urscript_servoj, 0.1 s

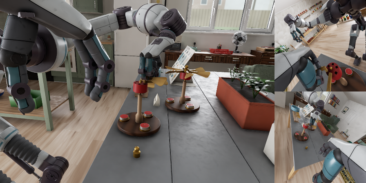R joints 141 91 -72 130 113 -77 -1, 498 -341 304, 0 0 -100, 71 71 0, 80, tips 21 8 153, 34 108 155, 9 108 155. L joints -28 134 70 107 147 -66 -73, 615 69 217, -2 -10 -100, 47 88 -9, 0, tips 24 -45 132, 27 -70 135, 9 -55 79. Torso joints 286. Base. Camera 645 -588 406, -11 93 -34, 99 13 3
servoj([2.4530, 1.5798, -1.2606, 2.2647, 1.9687, -1.3507, -0.0168]) # right
rq_move(84) # right
set_thumb([0.021, 0.008, 0.153]) # right
set_index([0.034, 0.108, 0.155]) # right
set_middle([0.009, 0.108, 0.155]) # right
servoj([-0.4870, 2.3399, 1.2250, 1.8635, 2.5579, -1.1469, -1.2669]) # left
rq_move(255) # left
set_thumb([0.024, -0.045, 0.132]) # left
set_index([0.027, -0.070, 0.135]) # left
set_middle([0.009, -0.055, 0.079]) # left
set_torso([0.286])
set_base([0.000, 0.000, 0.0000])

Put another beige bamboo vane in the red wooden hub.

servoj([2.4525, 1.5774, -1.2610, 2.2645, 1.9673, -1.3503, -0.0149]) # right
rq_move(83) # right
set_thumb([0.021, 0.007, 0.153]) # right
set_index([0.034, 0.109, 0.155]) # right
servoj([-0.5184, 2.3295, 1.2391, 1.8450, 2.5979, -1.1575, -1.2940]) # left
set_thumb([0.025, -0.054, 0.128]) # left
set_index([0.029, -0.061, 0.131]) # left
set_base([0.000, 0.000, -0.0004])
